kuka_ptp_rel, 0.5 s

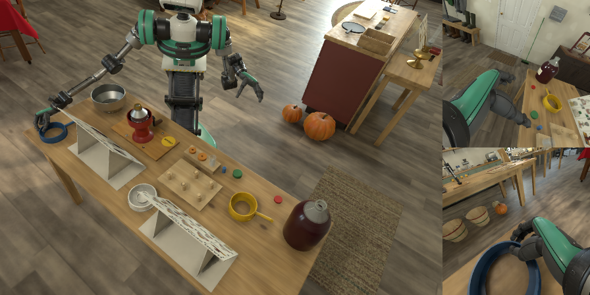R joints 21 42 22 39 15 -19 79, 472 -776 29, 75 -8 -66, -10 -99 0, 9, tips 15 35 124, 24 59 125, 6 58 126, -10 40 66, -21 39 60. L joints 19 13 8 135 -14 -94 85, 498 353 340, 79 -14 -59, -17 -99 0, 96, tips 15 12 123, 21 -106 124, 4 -106 125, -13 -107 122, -28 -104 102. Torso joints 300. Base. Camera 1595 93 1182, -66 9 -74, 4 100 9

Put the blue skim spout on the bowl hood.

R: PTP_REL {A1 0.03, A2 0.01, A3 -0.02, A4 -0.05, A5 0.01, A6 0.02, A7 -0.01}
R: GRIP(0.0)
R: SET_thumb({thumb_x 0.2, thumb_y 0.1, thumb_z 0.3})
R: SET_index({index_x 0.1, index_y -8.2, index_z 0.2})
R: SET_middle({middle_x 0.1, middle_y -3.7, middle_z -0.5})
